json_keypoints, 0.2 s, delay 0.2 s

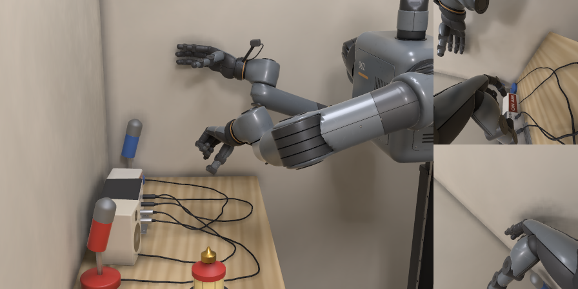R 494 -430 392, 97 24 3, 23 -96 16, 96, tips 17 -13 122, 29 106 124, 6 107 125, -18 107 121. L 481 -213 157, 56 -14 -81, -9 97 -23, 31, tips 17 -14 109, 27 -79 111, 6 -44 75, -13 -41 67. Camera 693 1315 735, -15 -93 -32, -99 16 0
{"right": {"points": [378.0, -459.1, 388.0, 480.8, -374.5, 382.6, 507.9, -485.8, 401.5], "thumb": [16.8, -12.7, 121.9], "index": [29.1, 105.9, 123.5], "middle": [5.6, 107.0, 124.6], "ring": [-18.0, 106.8, 121.1]}, "left": {"points": [412.9, -196.2, 254.4, 478.4, -188.0, 151.0, 482.8, -237.8, 162.6], "thumb": [17.0, -13.6, 108.7], "index": [26.8, -78.6, 110.6], "middle": [5.6, -44.2, 74.8], "ring": [-13.1, -40.6, 66.7]}}

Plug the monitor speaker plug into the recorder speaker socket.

{"done": true}
